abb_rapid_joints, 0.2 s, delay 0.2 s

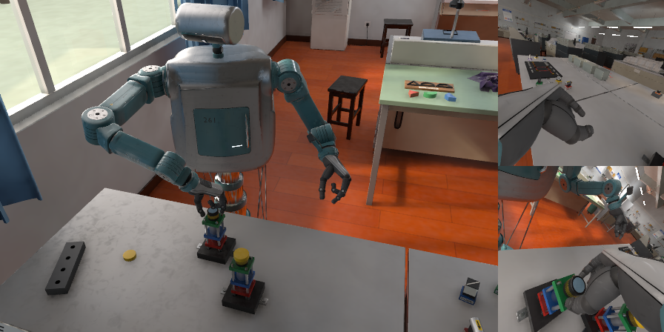R joints 91 28 -100 90 114 -51 -51, 444 -28 974, 0 -1 -100, -19 98 -1, 29, tips 15 17 124, 15 77 125, 7 43 74. L joints -8 28 12 137 14 -66 86, 454 331 1019, 64 -45 -62, -58 -82 0, 11, tips 15 -28 124, 15 -66 125, 6 -44 74. Torso joints 359. Base. Camera 1403 99 1770, -84 -1 -55, 2 100 -4
T_ROB_R: MoveAbsJ [90.6,27.7,-100.3,89.9,114.4,-51.0,-51.1], vmax, fine, tool0;
T_ROB_R: g_MoveTo 28.5;
T_ROB_R: Set_thumb [15.0,16.6,124.4];
T_ROB_R: Set_index [14.7,76.9,125.4];
T_ROB_R: Set_middle [6.6,43.2,74.3];
T_ROB_L: MoveAbsJ [-8.1,27.6,12.4,137.2,13.9,-66.4,85.8], vmax, fine, tool0;
T_ROB_L: g_MoveTo 11.5;
T_ROB_L: Set_thumb [15.4,-28.4,123.8];
T_ROB_L: Set_index [14.8,-66.2,125.0];
T_ROB_L: Set_middle [6.2,-43.6,73.9];
Set_torso [358.9];
Set_base [0.0,0.0,0.0];

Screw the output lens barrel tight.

T_ROB_R: MoveAbsJ [87.0,10.1,-94.4,61.8,122.2,-87.9,-101.8], vmax, fine, tool0;
T_ROB_R: g_MoveTo 28.7;
T_ROB_R: Set_thumb [15.2,16.8,124.4];
T_ROB_R: Set_index [14.8,77.7,125.3];
T_ROB_R: Set_middle [6.6,43.2,74.5];
T_ROB_L: MoveAbsJ [-8.2,27.6,12.4,137.2,13.9,-66.3,85.8], vmax, fine, tool0;
T_ROB_L: g_MoveTo 11.9;
T_ROB_L: Set_thumb [15.2,-28.3,123.8];
T_ROB_L: Set_index [14.6,-65.8,124.9];
T_ROB_L: Set_middle [6.6,-43.7,73.6];
Set_base [0.1,0.1,0.0];
